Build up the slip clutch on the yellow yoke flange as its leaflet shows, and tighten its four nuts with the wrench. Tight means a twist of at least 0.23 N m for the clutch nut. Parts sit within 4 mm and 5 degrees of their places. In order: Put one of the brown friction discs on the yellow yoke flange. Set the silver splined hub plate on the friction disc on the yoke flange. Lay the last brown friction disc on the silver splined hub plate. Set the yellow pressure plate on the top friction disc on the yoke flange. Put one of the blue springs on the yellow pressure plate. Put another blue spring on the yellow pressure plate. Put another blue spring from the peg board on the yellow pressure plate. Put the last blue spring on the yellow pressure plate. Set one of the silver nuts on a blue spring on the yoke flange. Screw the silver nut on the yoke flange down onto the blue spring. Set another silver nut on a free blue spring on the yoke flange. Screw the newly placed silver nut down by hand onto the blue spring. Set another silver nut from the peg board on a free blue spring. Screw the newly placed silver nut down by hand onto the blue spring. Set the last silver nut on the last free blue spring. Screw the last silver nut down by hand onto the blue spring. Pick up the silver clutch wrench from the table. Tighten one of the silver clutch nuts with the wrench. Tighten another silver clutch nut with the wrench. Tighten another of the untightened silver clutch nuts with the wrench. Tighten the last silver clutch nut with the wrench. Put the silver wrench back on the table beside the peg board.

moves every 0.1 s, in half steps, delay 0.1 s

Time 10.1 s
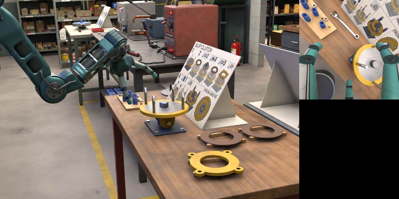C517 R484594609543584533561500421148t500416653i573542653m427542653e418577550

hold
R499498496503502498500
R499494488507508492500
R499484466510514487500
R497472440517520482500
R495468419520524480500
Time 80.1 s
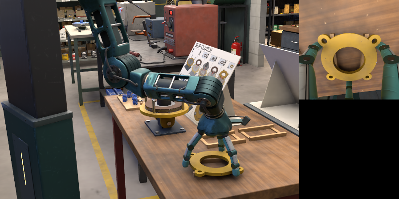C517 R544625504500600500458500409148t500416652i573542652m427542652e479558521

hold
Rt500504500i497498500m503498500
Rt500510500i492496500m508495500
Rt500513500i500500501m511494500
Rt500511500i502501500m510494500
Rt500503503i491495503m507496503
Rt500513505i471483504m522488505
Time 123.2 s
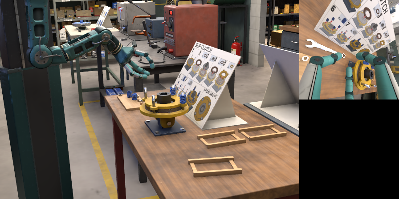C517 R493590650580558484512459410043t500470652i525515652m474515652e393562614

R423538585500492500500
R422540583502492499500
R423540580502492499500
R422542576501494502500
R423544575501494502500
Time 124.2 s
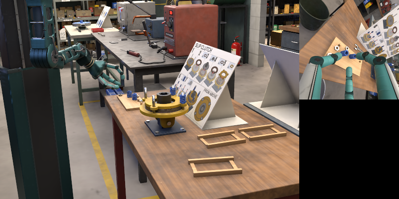C517 R460609686582557493521459412043t500470652i525515652m474515652e399562611

hold
R500500500
hold
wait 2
R511506502500506500500
R524516502500514500500
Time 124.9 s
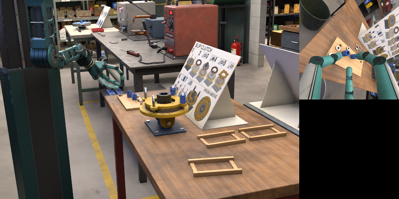C517 R460610686582557494522459411043t500470652i525515652m474515652e399562611

R536524501500518500500
R542528499500518500500
R540528497500512500500
R534524495
R524516495
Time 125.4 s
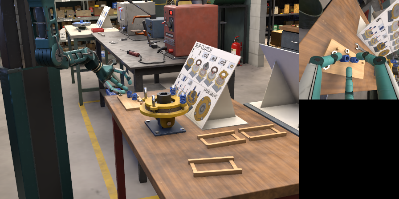C517 R469616686580557482509459409043t500470652i525515652m474515652e401562620

R514510495
R506506498
hold
hold
hold
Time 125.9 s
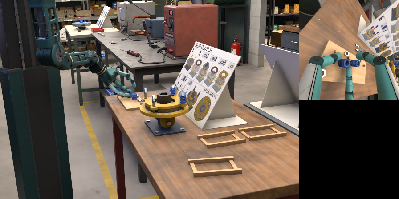C517 R473619685580557482509459409043t500470652i525515652m474515652e402562621

Rt500505500i496498500m505497500
Rt500511500i491495500m510494500
Rt500512500i490494500m511494500
Rt500502499i497498499m503498499
Rt500504498i494497497m507496496
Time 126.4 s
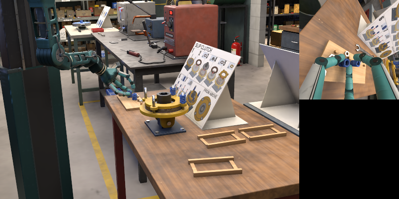C517 R473619685580557482510459409025t500479653i518510652m481511653e402562621

Rt500507496i492495495m511494494
hold
Rt500508497
Rt500508497
hold
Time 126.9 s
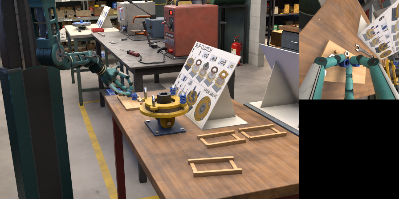C517 R473619685580557482510459409018t500479652i510506648m483510652e402562621

hold
R500494500
R500486500
R500466497
R504444492500502500500
